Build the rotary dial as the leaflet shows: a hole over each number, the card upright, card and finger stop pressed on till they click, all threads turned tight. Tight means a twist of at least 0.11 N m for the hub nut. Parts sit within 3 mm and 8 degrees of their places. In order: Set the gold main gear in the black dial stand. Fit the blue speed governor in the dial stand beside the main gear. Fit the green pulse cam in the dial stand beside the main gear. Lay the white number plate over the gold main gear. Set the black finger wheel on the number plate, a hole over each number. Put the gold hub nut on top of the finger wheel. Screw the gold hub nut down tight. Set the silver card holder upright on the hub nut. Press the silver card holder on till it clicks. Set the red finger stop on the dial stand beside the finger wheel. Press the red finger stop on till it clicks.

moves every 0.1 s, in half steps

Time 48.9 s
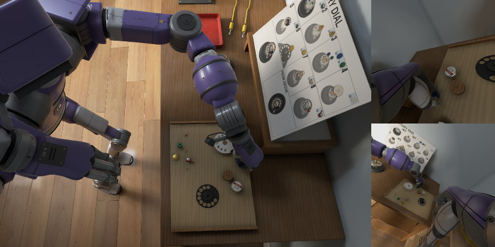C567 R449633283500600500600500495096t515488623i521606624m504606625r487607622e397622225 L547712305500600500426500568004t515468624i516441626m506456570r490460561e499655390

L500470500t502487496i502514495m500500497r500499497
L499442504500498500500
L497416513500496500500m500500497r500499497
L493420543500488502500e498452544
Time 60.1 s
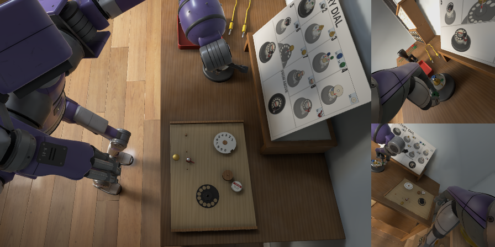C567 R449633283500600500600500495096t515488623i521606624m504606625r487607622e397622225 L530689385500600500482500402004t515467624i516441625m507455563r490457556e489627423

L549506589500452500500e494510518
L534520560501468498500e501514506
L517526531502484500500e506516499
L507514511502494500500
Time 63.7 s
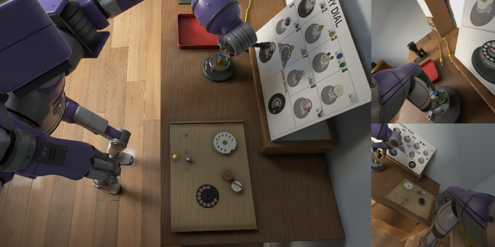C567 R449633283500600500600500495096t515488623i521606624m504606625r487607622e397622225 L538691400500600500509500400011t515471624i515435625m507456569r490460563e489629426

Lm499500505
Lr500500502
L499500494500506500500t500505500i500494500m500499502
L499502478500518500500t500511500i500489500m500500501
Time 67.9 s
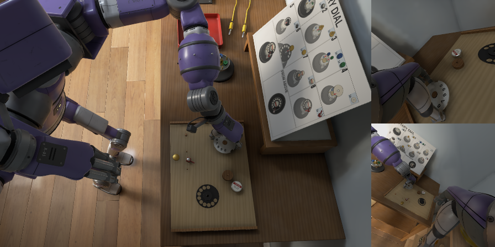C567 R449633283500600500600500495096t515488623i521606624m504606625r487607622e397622225 L534712324500600500409500541050t515498625i515410625m506457574r490460566e498637404

Lt500498500i500503500
Lt500495501i500506501m500500497r500500497
hold
Lt500493500i501506500m500500497r500500497
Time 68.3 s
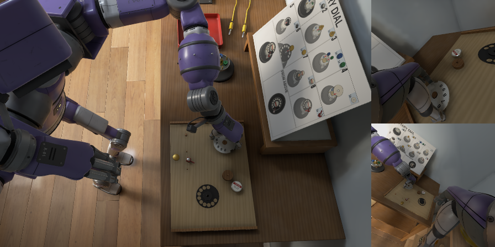C567 R449633283500600500600500495096t515488623i521606624m504606625r487607622e397622225 L534712324500600500409500541049t515498625i515411626m506457572r490460564e498637404

L500494500m500500497r500500497
L500474500m500500497r500500497
L499450506500504502500m500500497
L499426523500512502500m500500497r500499498
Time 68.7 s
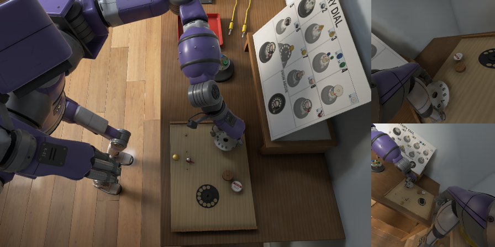C567 R449633283500600500600500495096t515488623i521606624m504606625r487607622e397622225 L534704325500600500410500544049t515498624i515411625m506457568r490460560e497634406

L500424551500524500500
L498448591500544500500e459484608
L498478615500556500500e446500623
L498490617500556500500e444518612
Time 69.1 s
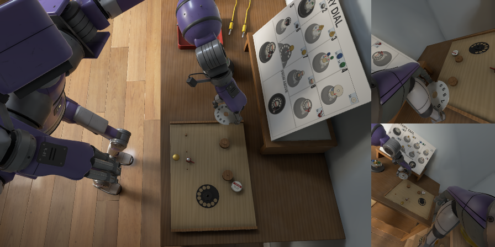C567 R449633283500600500600500495096t515488623i521606624m504606625r487607622e397622225 L534695345500600500430500571049t515498624i516411625m506457566r490459559e489630427

L499492611500556500500
L499496611500556502500
L500494617500558502500
L499494621500558502500
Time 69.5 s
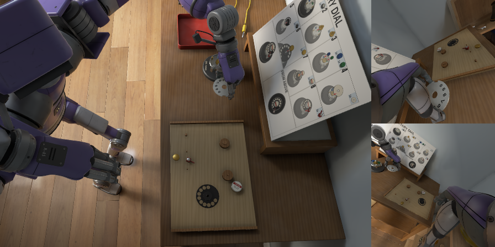C567 R449633283500600500600500495096t515488623i521606624m504606625r487607622e397622225 L534693370501600500465500594049t515498624i516411625m506457566r490459559e477638445

L501494627500562502500
L500494625502562501500
L499496619502558501500
L499510593500546502500
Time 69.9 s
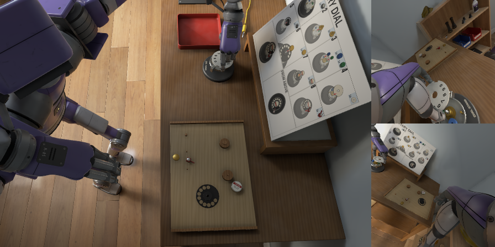C567 R449633283500600500600500495096t515488623i521606624m504606625r487607622e397622225 L534692396501600499508501600049t515498624i516411625m506457566r490459559e472643450

L499528558500530502500
L499526531502516501500
hold
hold
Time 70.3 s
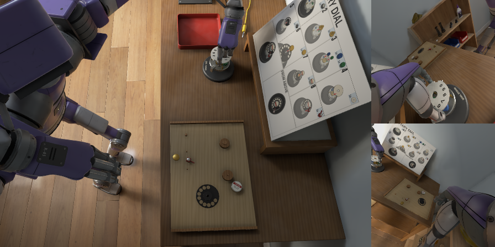C567 R449633283500600500600500495096t515488623i521606624m504606625r487607622e397622225 L533695402500600499519500598049t515498624i516411625m506457566r490459559e473644449

hold
L500514500
L500526500
L502528500
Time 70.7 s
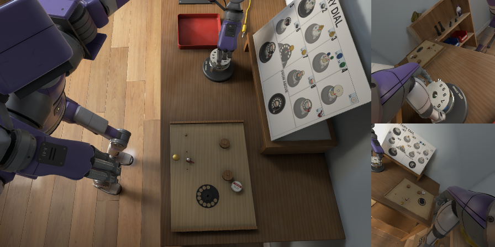C567 R449633283500600500600500495096t515488623i521606624m504606625r487607622e397622225 L533699402500600500519500598049t515498624i516411625m506457566r490459559e473645449

L502524500
L500518500t501494501i499506501m500499500
L500512500
hold
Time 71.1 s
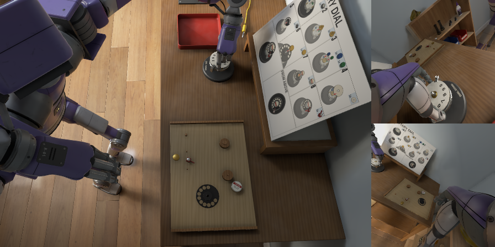C567 R449633283500600500600500495096t515488623i521606624m504606625r487607622e397622225 L534702402500600500519500598049t516498625i515411626m506456566r490459559e474646449

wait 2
L500502500t500497500i500503500
Lt499500500i501500500
Lt500501500i500499500
Lt500502500i500498500
Lt500502500i499498500
Lt500502500i500497500
Li500496500m500501503r500501503
Lm500501505r500501505
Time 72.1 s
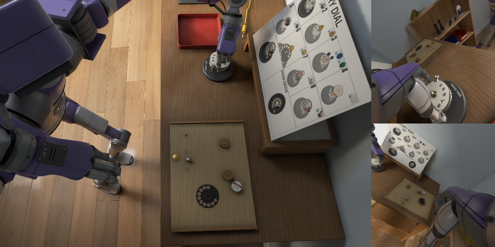C567 R449633283500600500600500495096t515488623i521606624m504606625r487607622e397622225 L534703402500600500519500598055t515501625i514406626m506456568r490459561e474647449

L500488500m500500506r500501505
L500470500t500501500m500500505e502488500
L500454500r500500502e502482500
L500446500i501499500e500482500
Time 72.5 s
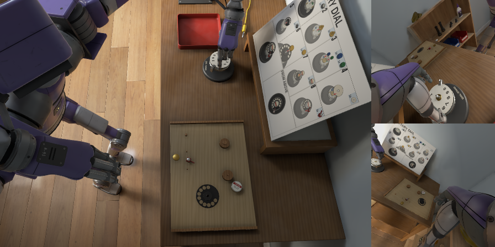C567 R449633283500600500600500495096t515488623i521606624m504606625r487607622e397622225 L534695402500600500519500598056t515502624i514405626m506457574r490460565e473644449

L500456500
L500480500
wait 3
Lt500502500i500497500
Lt500506499i500494499
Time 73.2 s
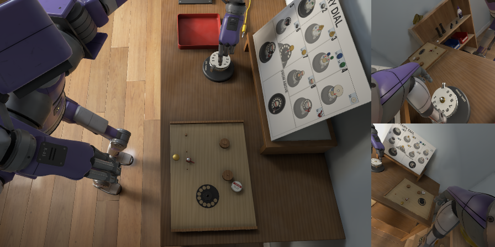C567 R449633283500600500600500495096t515488623i521606624m504606625r487607622e397622225 L534691402500600500519500598058t515503624i515403626m506457574r490460566e473643449

Lt500508499i500492498
Lt500508498i500493498
Lt500505499
hold
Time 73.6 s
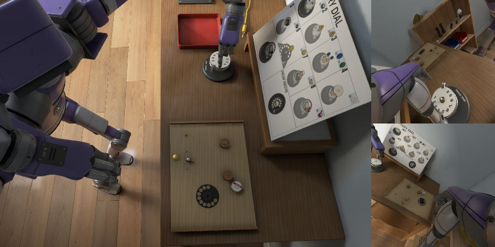C567 R449633283500600500600500495096t515488623i521606624m504606625r487607622e397622225 L534691402500600500519500598070t515511623i515395624m506457574r490460566e473643449

hold
hold
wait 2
L497502480500492500500t500497501i500510502
L494504456500482500500t500491502i500516502
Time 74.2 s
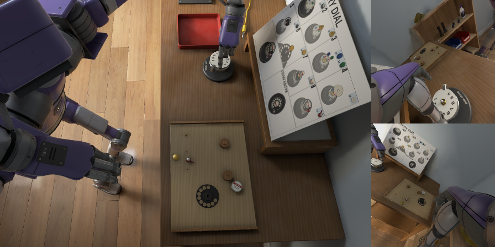C567 R449633283500600500600500495096t515488623i521606624m504606625r487607622e397622225 L533691399500600500514500599068t515511623i515399625m506457574r490460566e473643449

L490504430500468500500t500488501i500517496
L488506411500458500500t500489501i500513491
L488508394500452500500t500491498i501512483e503492497
Re498500499 L486508384500448498500t500491493i501511487e513484487
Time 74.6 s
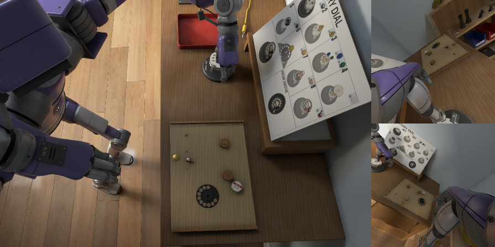C567 R449633283500600500600500495096t515488623i521606624m504606625r487607622e397622225 L531693378500600501482499598044t515497624i516420612m506457574r490460566e473642450

L484508378498444499500t500488486i501510492e523482476
L485510380498444499500t500489484i500503498e536478461
L485508382498446499500t500489488i500504499e547468444
L485506382498448499500t501490494i500503500
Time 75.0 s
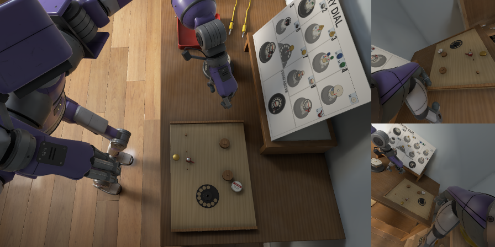C567 R449633283500600500600500495096t515488623i521606624m504606625r487607622e397622225 L527695353500600500444500583026t516483607i516427608m506457574r490460566e480637441

L485508382500446500500t500500501i501504499
L485510382500446500500t500500499i500501500
L487508380500444498500t500497499i500501500
L487508382500444498500e547488358
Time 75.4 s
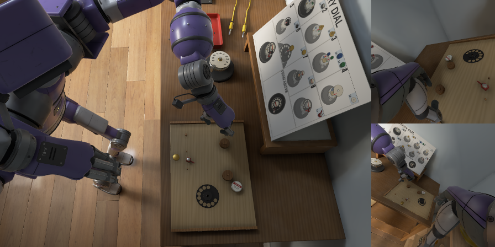C567 R449633283500600500600500495096t515488623i521606624m504606625r487607622e397622225 L524697327500600501416499554021t516479607i517429608m506457574r490460566e493633417

L485508382498446499500e533488349
L485510380498444499500i500503499e518498340
L485510380500444500500i500499500e501506336
L485510380500444500500i500499500e484518333
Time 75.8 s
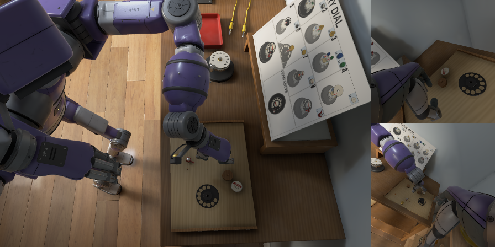C567 R449633283500600500600500495096t515488623i521606624m504606625r487607622e397622225 L521699301499600500401499514018t516477606i517430607m506457574r490460566e498632383

L485510382500446498500e467524339
L485514393500452498500e456550354
L488526423500466498500e462564398
L492534457500480498500e474558440
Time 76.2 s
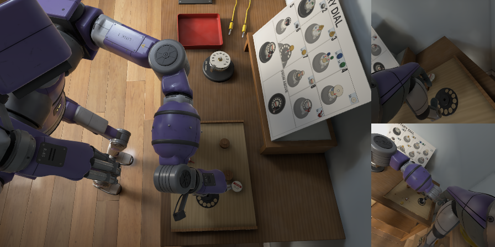C567 R449633283500600500600500495096t515488623i521606624m504606625r487607622e397622225 L518703281500600500401500483019t516477606i517429607m506457574r490460566e490642353

L498526482500490500500
hold
L500500500
hold
hold
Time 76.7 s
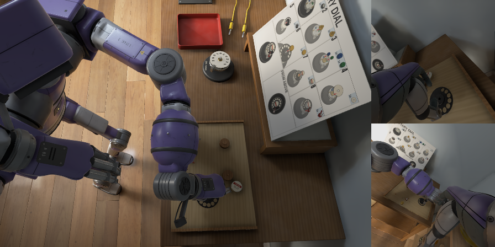C567 R449633283500600500600500495096t515488623i521606624m504606625r487607622e397622225 L518706279500600500402500480019t516477606i517429607m506457574r490460566e488646349

hold
L500520500e500522500
L502540501e500540502
L502544501e499546502
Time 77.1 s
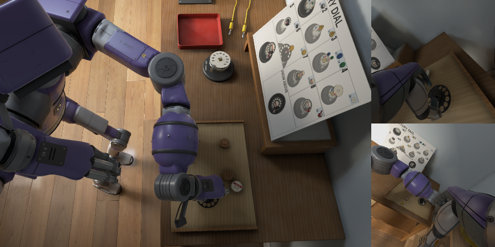C567 R449633283500600500600500495096t515488623i521606624m504606625r487607622e397622225 L518711279500600501402500480019t516477606i517429607m506457574r490460566e488650349

L500542500e497544505
L500532500e496534501
L500524498e496526501
L500512498
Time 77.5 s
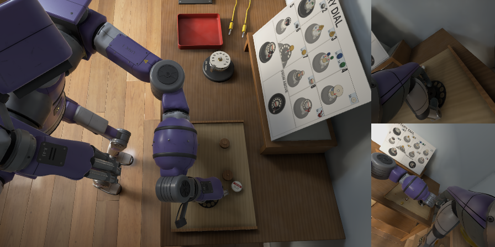C567 R449633283500600500600500495096t515488623i521606624m504606625r487607622e397622225 L519717279500600500402500480018t516477606i517430607m506457574r490460566e487658349

L500504500
Lt501500500i500500501
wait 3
L500506500i500499502e499512502
hold
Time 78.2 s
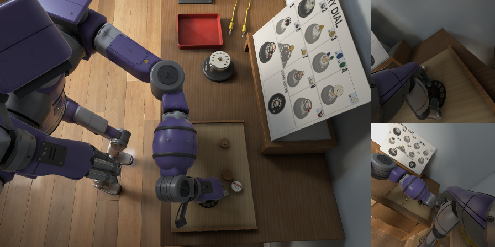C567 R449633283500600500600500495096t515488623i521606624m504606625r487607622e397622225 L519717279500600500402500480018t517477606i517430607m506457574r490460566e487659349

hold
Li499499502
hold
Lt500498501i500502502
L498504500t500495500i500504501
L498502500
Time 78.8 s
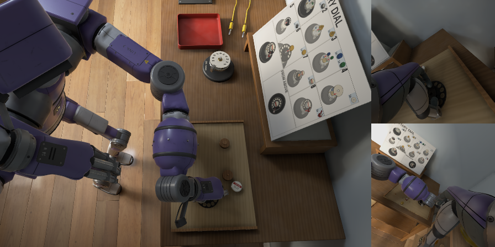C567 R449633283500600500600500495096t515488623i521606624m504606625r487607622e397622225 L519717279500600500402500480015t517474606i517433607m506457574r490460566e487660349

Li500505500
Lt500502500i501505501
L500502500
Li501505500
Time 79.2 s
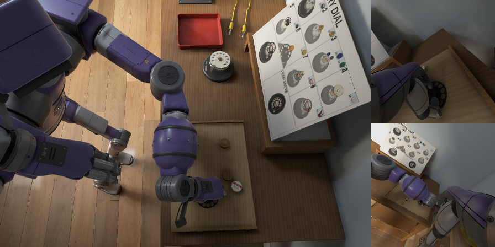C567 R449633283500600500600500495096t515488623i521606624m504606625r487607622e397622225 L519717279500600500402500480014t517476607i518437608m506457574r490460566e487660349

hold
Lt500497499i500501499
Lt500494498i500503498m500500497r500500497
hold
